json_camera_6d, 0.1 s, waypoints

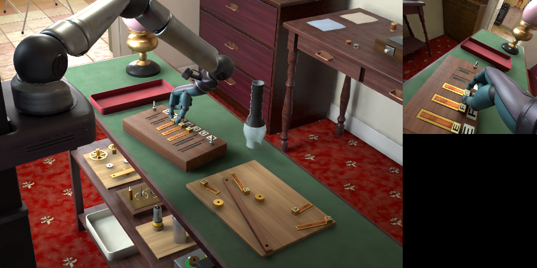R -83 -50 1816, -29 92 27, -64 -39 66, 5, tips 17 32 124, 18 58 126, 6 45 63, -10 43 56, -22 42 51. Base. Camera 940, 2 -86 -51
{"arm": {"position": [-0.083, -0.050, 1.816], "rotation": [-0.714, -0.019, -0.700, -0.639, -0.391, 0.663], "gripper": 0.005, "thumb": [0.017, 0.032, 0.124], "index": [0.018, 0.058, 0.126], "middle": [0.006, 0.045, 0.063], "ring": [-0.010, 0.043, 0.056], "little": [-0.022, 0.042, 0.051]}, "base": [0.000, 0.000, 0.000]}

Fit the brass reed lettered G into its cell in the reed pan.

{"arm": {"position": [-0.083, -0.052, 1.814], "rotation": [-0.707, -0.026, -0.707, -0.644, -0.390, 0.659], "gripper": 0.009, "thumb": [0.017, 0.028, 0.124], "index": [0.018, 0.063, 0.126], "middle": [0.006, 0.045, 0.063], "ring": [-0.010, 0.043, 0.056], "little": [-0.021, 0.040, 0.052]}, "base": [0.001, -0.001, -0.001]}
